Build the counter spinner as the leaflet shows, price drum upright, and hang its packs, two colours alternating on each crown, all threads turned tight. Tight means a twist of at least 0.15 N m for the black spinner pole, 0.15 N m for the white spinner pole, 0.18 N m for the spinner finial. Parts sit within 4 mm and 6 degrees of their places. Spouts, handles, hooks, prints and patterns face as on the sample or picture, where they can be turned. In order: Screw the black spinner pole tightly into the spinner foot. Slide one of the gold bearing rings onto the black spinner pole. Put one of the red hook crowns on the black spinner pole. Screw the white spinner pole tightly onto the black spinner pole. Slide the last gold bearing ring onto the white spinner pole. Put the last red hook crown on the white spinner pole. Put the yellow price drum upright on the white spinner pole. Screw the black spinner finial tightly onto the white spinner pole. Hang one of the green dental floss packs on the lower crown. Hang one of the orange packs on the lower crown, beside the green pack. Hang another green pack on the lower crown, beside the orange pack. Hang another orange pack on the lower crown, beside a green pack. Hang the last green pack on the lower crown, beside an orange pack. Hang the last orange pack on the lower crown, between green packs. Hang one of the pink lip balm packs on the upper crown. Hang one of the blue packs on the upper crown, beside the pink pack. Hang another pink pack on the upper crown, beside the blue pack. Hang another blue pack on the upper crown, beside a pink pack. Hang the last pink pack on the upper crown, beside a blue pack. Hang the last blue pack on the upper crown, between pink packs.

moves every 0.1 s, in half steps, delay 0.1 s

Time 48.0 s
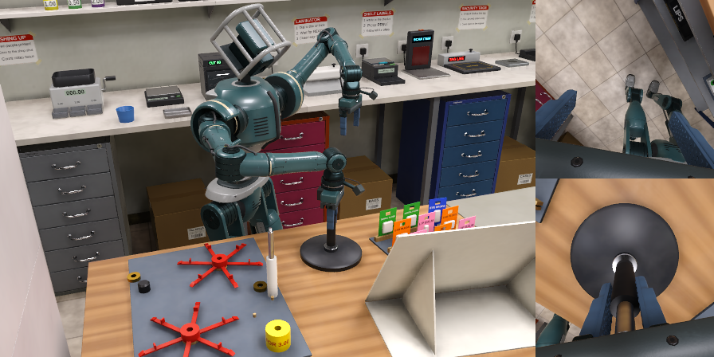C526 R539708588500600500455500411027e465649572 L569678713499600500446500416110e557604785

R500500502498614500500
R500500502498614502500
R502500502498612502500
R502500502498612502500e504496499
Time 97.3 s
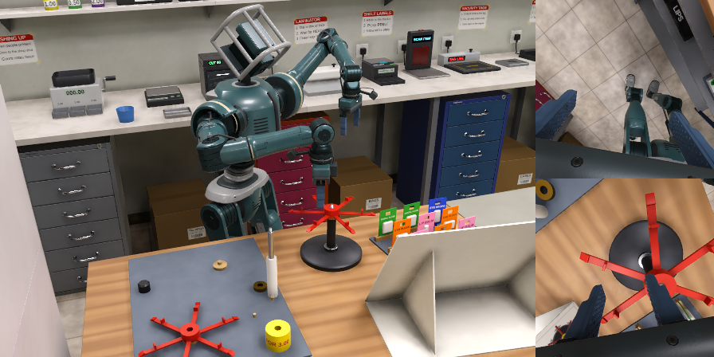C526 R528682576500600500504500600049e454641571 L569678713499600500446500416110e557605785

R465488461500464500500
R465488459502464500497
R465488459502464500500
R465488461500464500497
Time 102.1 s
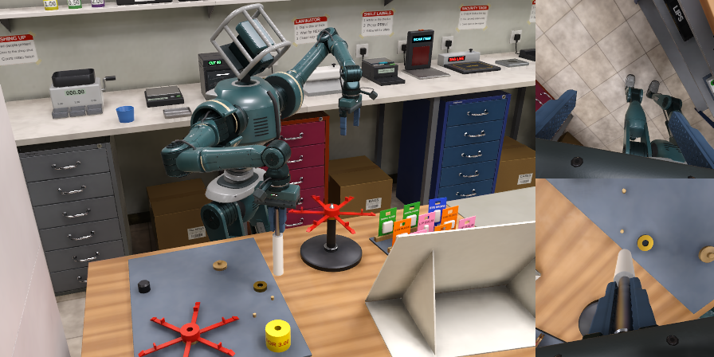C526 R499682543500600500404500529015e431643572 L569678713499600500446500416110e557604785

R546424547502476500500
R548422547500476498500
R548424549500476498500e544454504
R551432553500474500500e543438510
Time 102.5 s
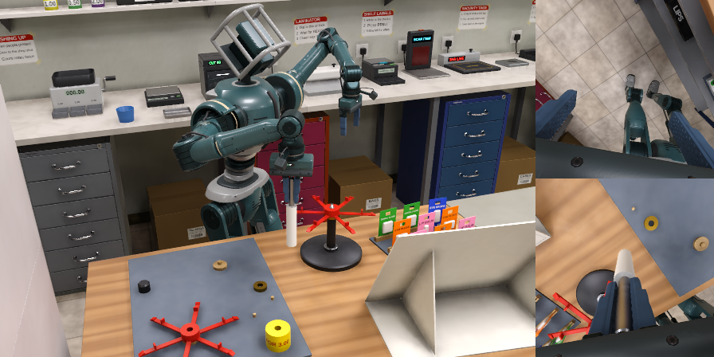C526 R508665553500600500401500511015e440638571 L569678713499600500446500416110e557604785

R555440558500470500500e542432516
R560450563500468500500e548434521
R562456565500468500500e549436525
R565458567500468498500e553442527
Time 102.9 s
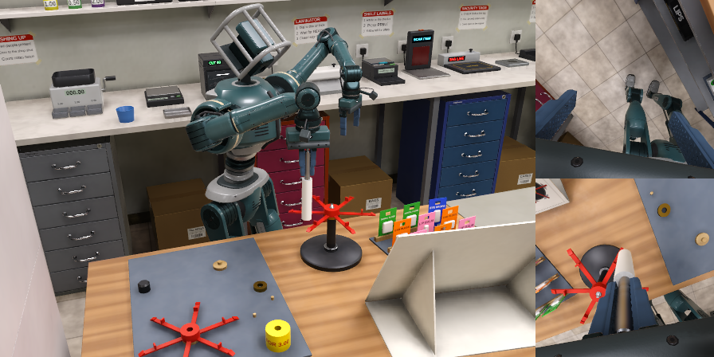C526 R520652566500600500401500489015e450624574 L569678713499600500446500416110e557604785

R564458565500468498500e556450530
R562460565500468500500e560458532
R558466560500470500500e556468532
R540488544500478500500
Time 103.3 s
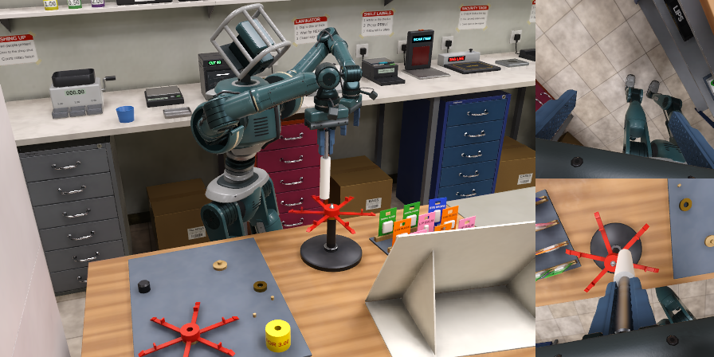C526 R533644580500600500406500466015e462613580 L569678713499600500446500416110e557604785

R521510523500488498500
R507514507
R502506500
hold
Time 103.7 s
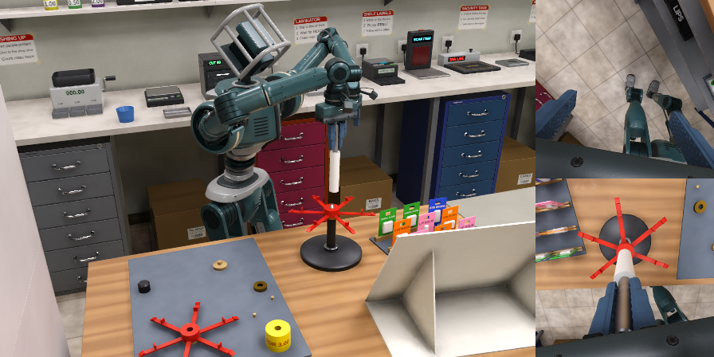C526 R539643586500600500410500456015e468612582 L569678713499600500446500416110e557604785

hold
R497524506
R494548511
R494556511
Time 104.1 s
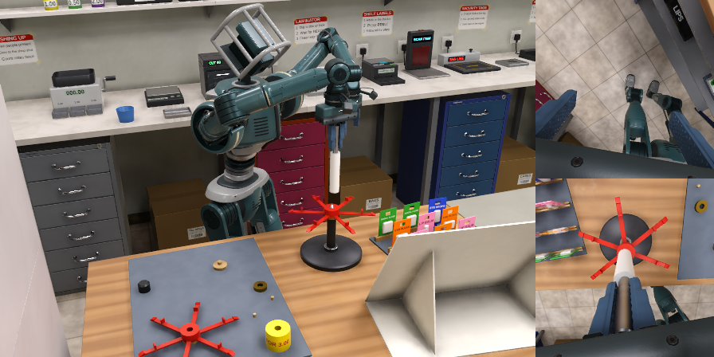C526 R539645587500600500410500456015e467612582 L569678713499600500446500416110e557604785

R497548508
R497536504
R500524502
R500512500
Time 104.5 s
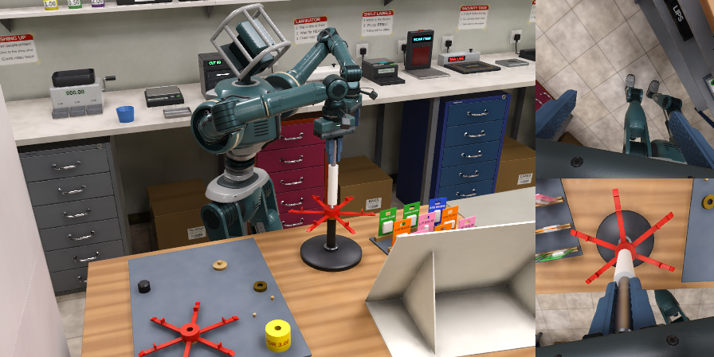C526 R539656589500600500410500456015e465617579 L569678713499600500446500416110e557604785

hold
hold
hold
R502506498502534502500
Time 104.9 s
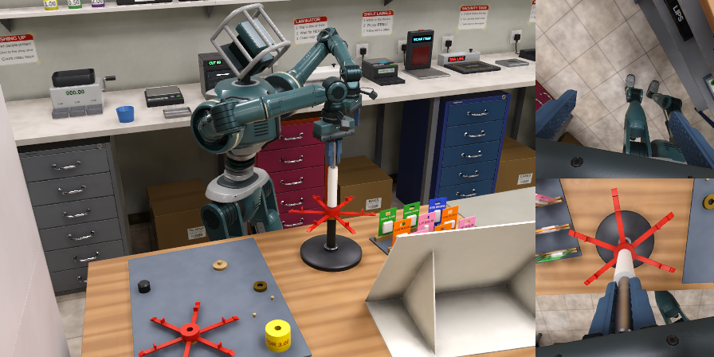C526 R538657589501600499410500456015e465617579 L569678713499600500446500416110e557604785

R502506500502570502500e499490504
R502506500502594502500
R502504500502606502500
R500504500502612500500e497486508
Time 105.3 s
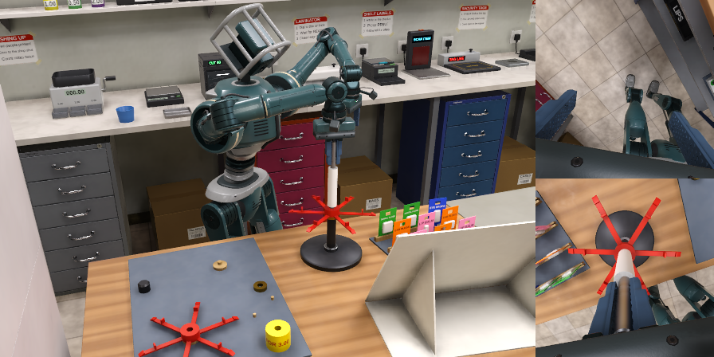C526 R539657589500600499400500497015e465615580 L569678713499600500446500416110e557604785

R500504500502612500500
R500504500502614500500
R500504500502614500500
R502504500502614500500e499480510
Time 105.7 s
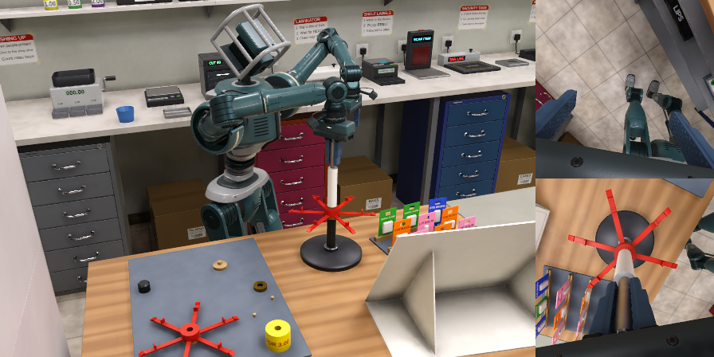C526 R539657589500600499429501571015e464613581 L569678713499600500446500416110e557604785

R502504500502614500500
R500504500500614500500
R500504500500612500500
R500504500502614500500e498480512
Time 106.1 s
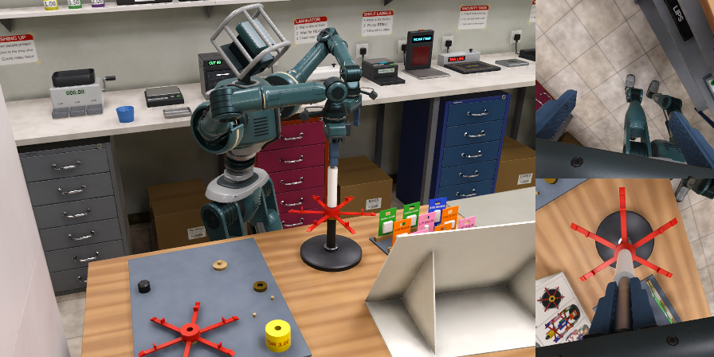C526 R539657589500600499505501600015e464609583 L569678713499600500446500416110e557604785

R500504500500614500500
R500504502500614500500
R502504500500612500500e500498502
R502502500500612500500
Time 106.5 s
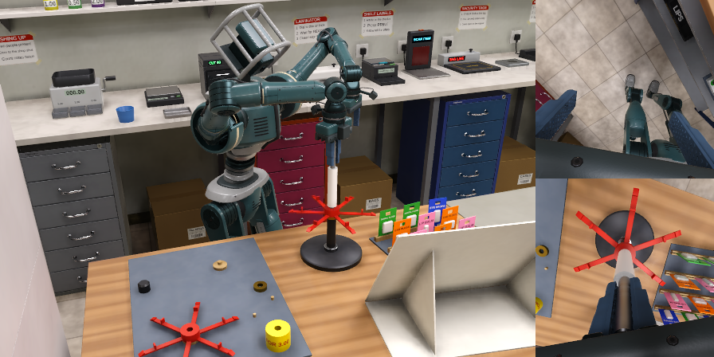C526 R539657589500600500570500571015e463605585 L569678713499600500446500416110e557604785

R500502500500612500500e500502498
R502502502500612500500
R502502500500612500500e500504498
R502502500500612500500
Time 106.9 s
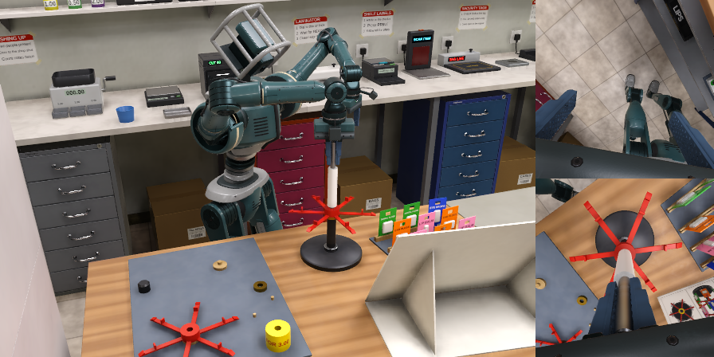C526 R538657588500600500599500486015e463604586 L569678713499600500446500416110e557604785

R502502500500612500500
R502502502500600500500
R502502500500584500500
R502502500500550500500
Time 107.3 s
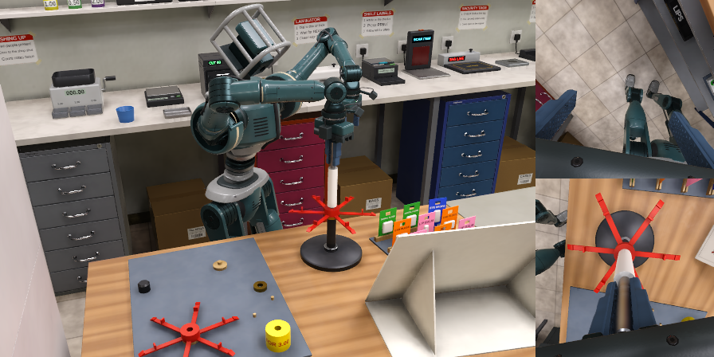C526 R538657588500600500559500420015e463603587 L569678713499600500446500416110e557604785

R502502500500520500500
hold
hold
R502502500500500500510
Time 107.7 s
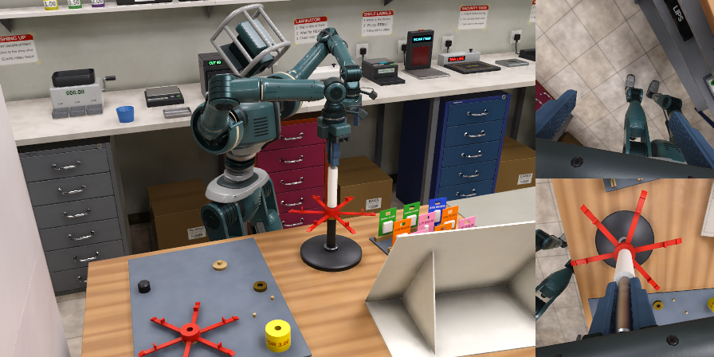C526 R538657589500600500540500408015e463602588 L569678713499600500446500416110e557604785

R502502500500500500508
hold
hold
hold
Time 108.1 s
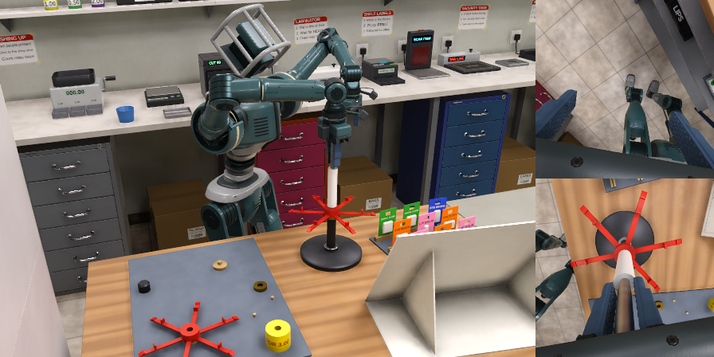C526 R539657589500600500539500408023e463602588 L569678713499600500446500416110e557604785

R502498500
R502498502500492500500
R500500502500460500500
R500500500500424500500
R500500500500402500500
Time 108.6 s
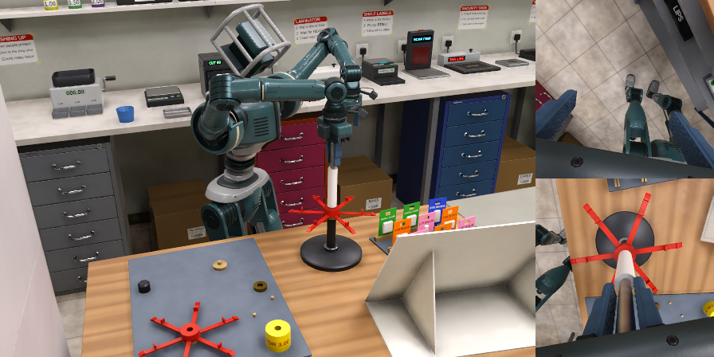C526 R539657589500600500551500414023e463602587 L569678713499600500446500416110e557604785

R500500500500392500500
R500502500500388500500
R500500500500386500500e503514490
R500500500500388500500
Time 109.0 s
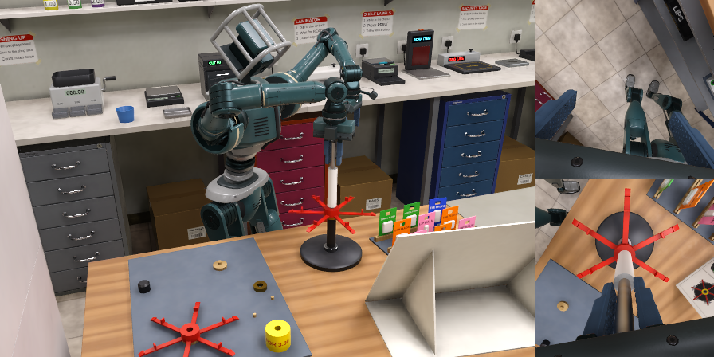C526 R539657589500600500596500473023e463607584 L569678713499600500446500416110e557604785

R500500500500388500500
R500502500500386500500
R500502500500386500500
R500500500502386500500e503512494
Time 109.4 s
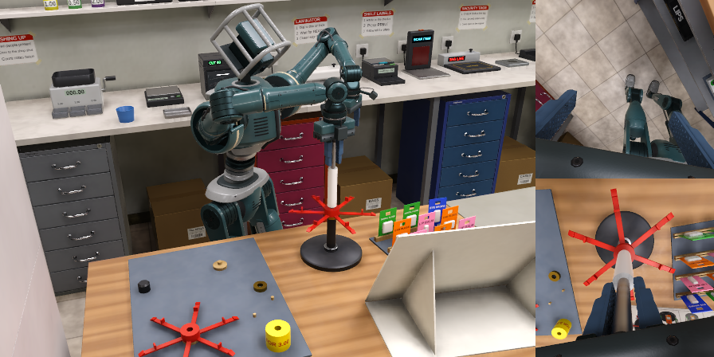C526 R539657589500600500585500553023e464611582 L569678713499600500446500416110e557604785

R500500500502386500500
R500500500500388500500
R500502500500388500500
R500500500500388500500
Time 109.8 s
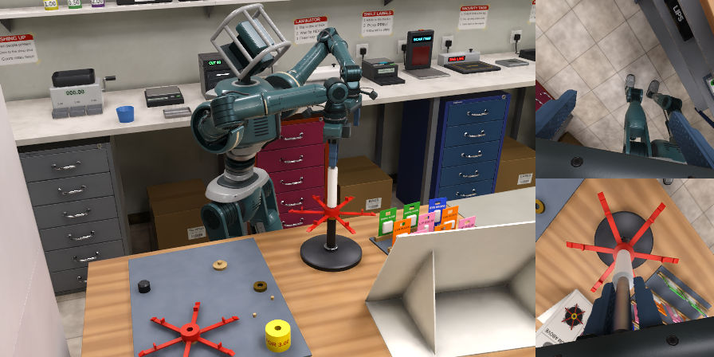C526 R539657589500600500527500596023e465614580 L569678713499600500446500416110e557604785

R500500500502386498500e501510496
R500500500502386500500
R500500500500388500500
R500500500500386500500
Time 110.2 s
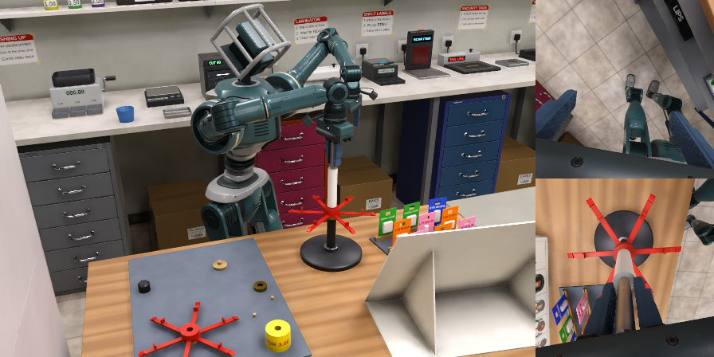C526 R539657589500600500438500579023e465617579 L569678713499600500446500416110e557604785

R500500500500386500500
R500500500502388500500e503508496
R500502500502386500500
R500500500502386498500
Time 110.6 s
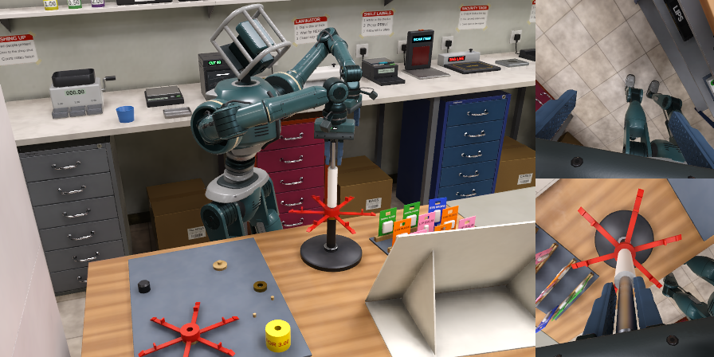C526 R539657589500600500400500507023e466620578 L569678713499600500446500416110e557604785

R500500500500388500500
R500500500500388500500e502508498
R500500502500388500500
R500500500502394500500
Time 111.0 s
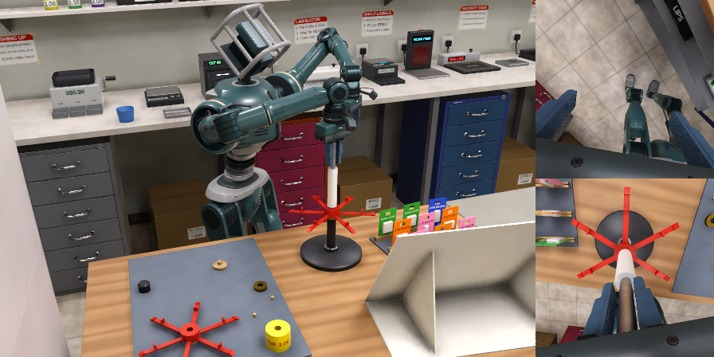C526 R539657589500600500428500431023e467622577 L569678713499600500446500416110e557604785

R500500500502406500500
R500500500500442500500
hold
R500500500
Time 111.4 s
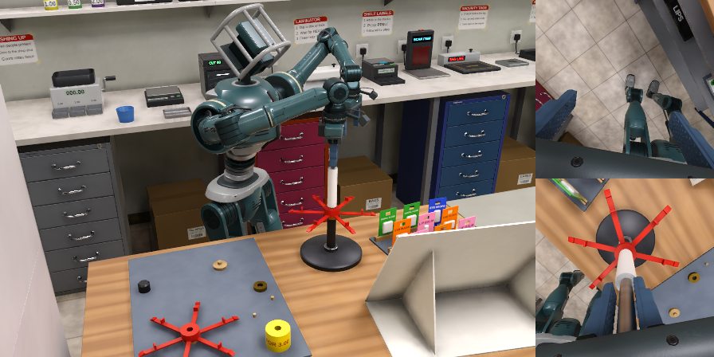C526 R539657589500600500483500401023e468625577 L569678713499600500446500416110e557604785

R500500500500500500478
hold
hold
hold
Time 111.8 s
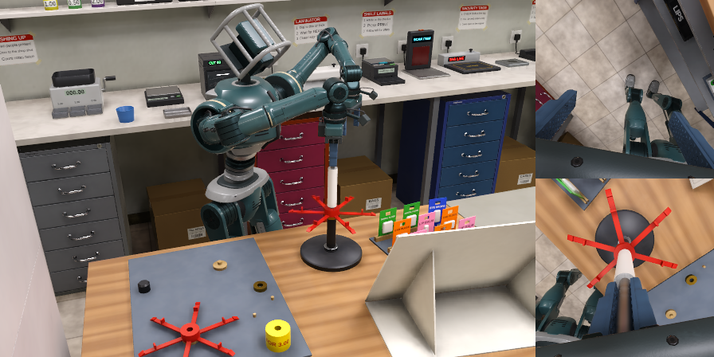C526 R539657589500600500484500401015e468625577 L569678713499600500446500416110e557604785

hold
hold
R500500502500544500500e496492501
R500500502500590500500
R500500502500610500500
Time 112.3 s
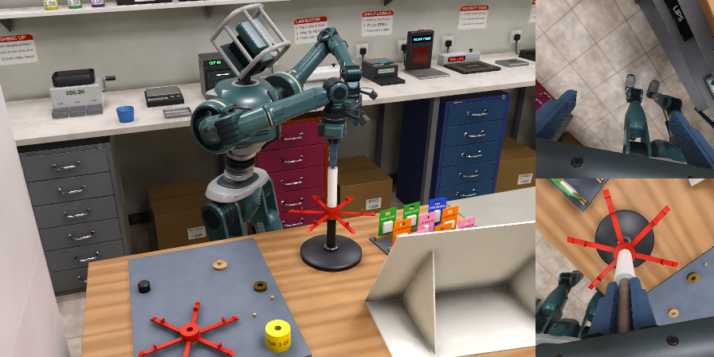C526 R539657589500600500473500404015e467624577 L569678713499600500446500416110e557604785

R500500502500612500500e495486503
R502500502500614500500
R502500502498614500500
R502500502498614502500
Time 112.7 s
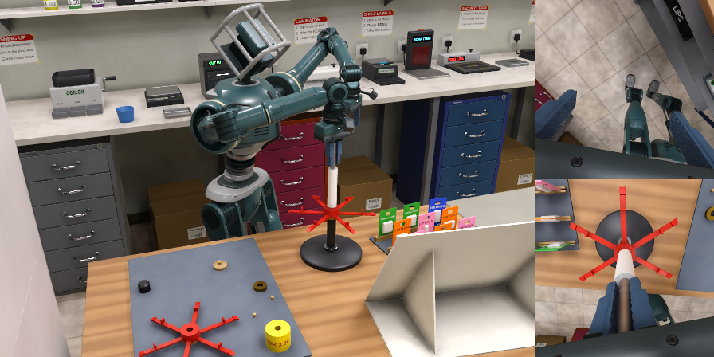C526 R539657588500600500411500454015e466621577 L569678713499600500446500416110e557604785

R502500502498614502500e497486506
R501500504498614502500
R501500504500616502500
R502500502500614502500e499482508
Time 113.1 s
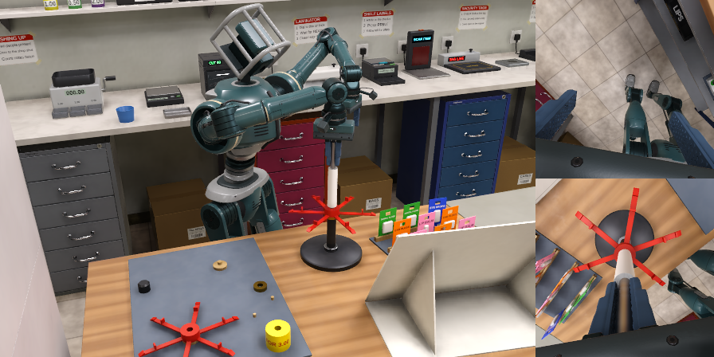C526 R538657588501600500406501535015e465619578 L569678713499600500446500416110e557604785

R502500502500614502500
R502498502500614502500
R504498503500614502500
R504498503500614502500e503482508
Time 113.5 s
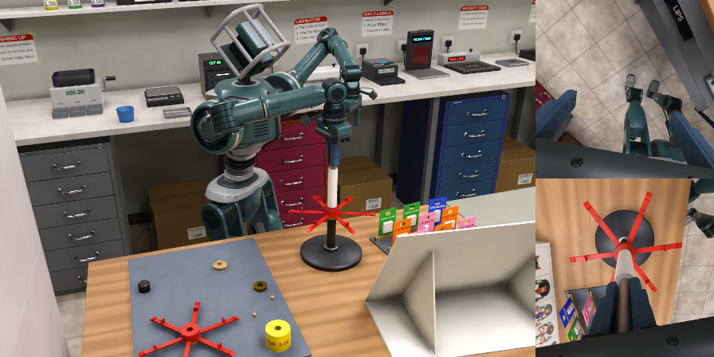C526 R538657588501600500463501593015e464616579 L569678713499600500446500416110e557604785

R504498503502614502500
R504498503502616502500
R504498503502614502500e502480512
R504498503502614502500
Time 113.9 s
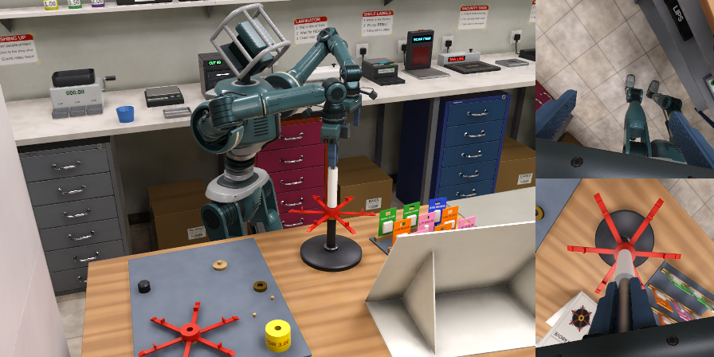C526 R538657589501600499544500590015e464613580 L569678713499600500446500416110e557604785

R502498500502614502500
R502498500502614502500
R502498500502616500500e500478512
R502498500502616500500
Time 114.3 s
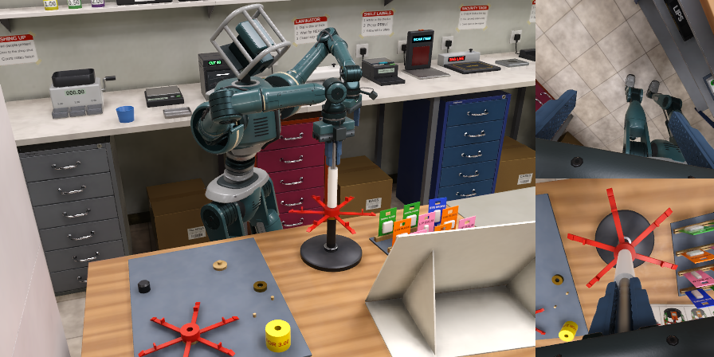C526 R538658589500600499596500528015e464610582 L569678713499600500446500416110e557604785

R502498500502614500500
R502496500502614500500
R502496500502612500500
R502496502502610498500e498476516
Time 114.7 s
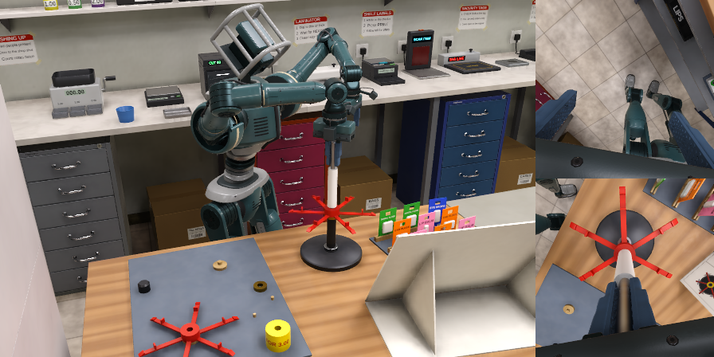C526 R539658589500600499584500446015e464605585 L569678713499600500446500416110e557604785

R502496502500602498500
R502496502500564498500
R500496500502524498500
hold
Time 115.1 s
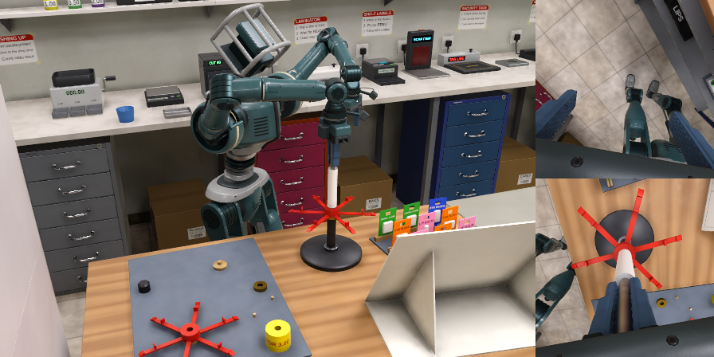C526 R539658589499600499532500405015e464601588 L569678713499600500446500416110e557604785

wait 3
R502494502
R502492502
hold
hold
R502492502500500498510
R502492502500500498508
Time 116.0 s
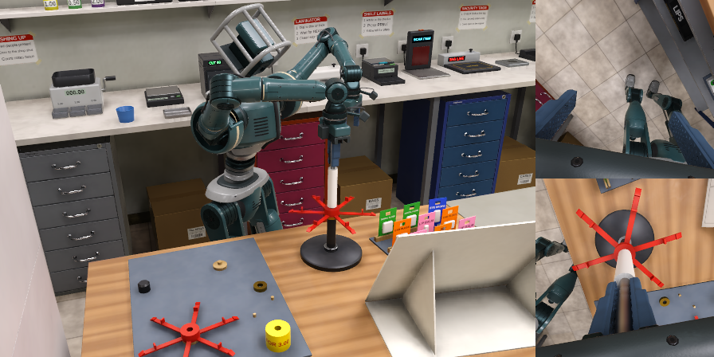C526 R539658589499600500530500405015e464601588 L569678712499600500446500416110e557604785

hold
hold
R498504500502476500500
R498504500502434500500
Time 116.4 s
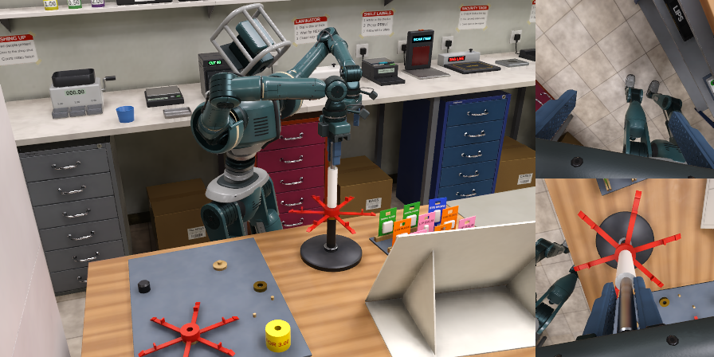C526 R539656589500600499530499405023e463601588 L569678713499600500446500416110e557604785

R498502500500402500500
R500502500500390500500
R500500500500388500500
R500500500500388500500e501516490
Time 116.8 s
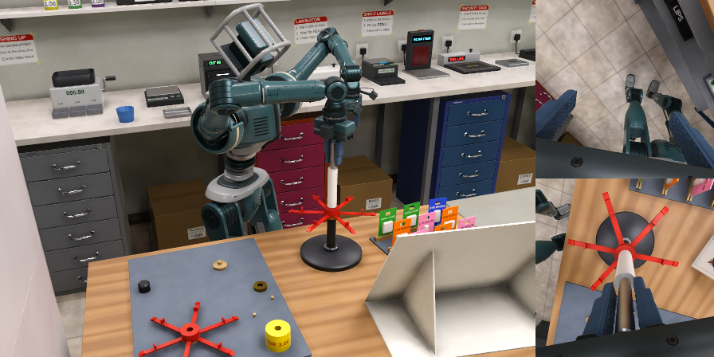C526 R539657589500600500580500441023e463605585 L569678713499600500446500416110e557604785

R500500500500386500500
R500500500500388500500
R500502500500388500500
R500500500500388500500e501514492
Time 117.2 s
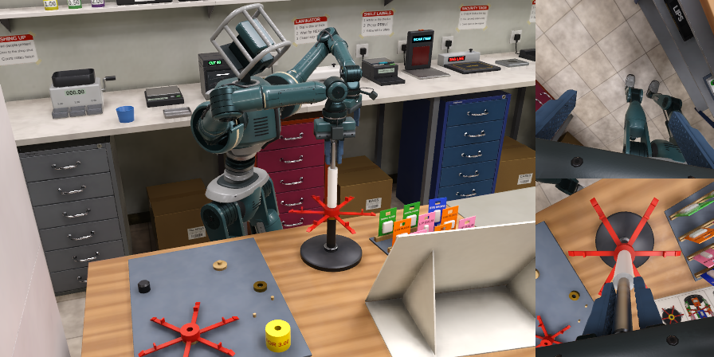C526 R539657589500600500598500520023e464609583 L569678713499600500446500416110e557604785

R500500500500386500500
R500500500500386500500
R500502500502386500500
R500500500502388500500e501514494
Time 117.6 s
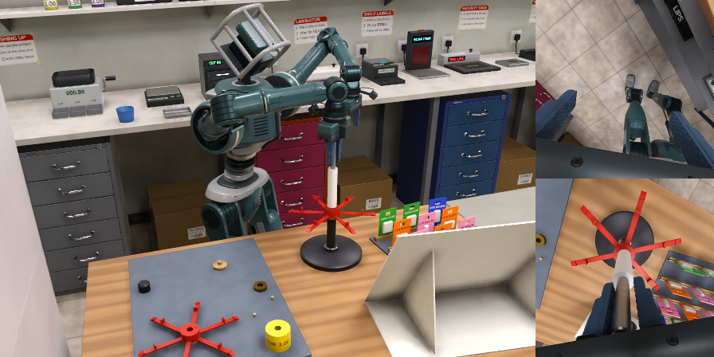C526 R539657589500600500551500586023e465613581 L569678713499600500446500416110e557604785

R500500500500386498500
R500500500500386498500
R500500500500386500500
R500500500500388500500e505510497
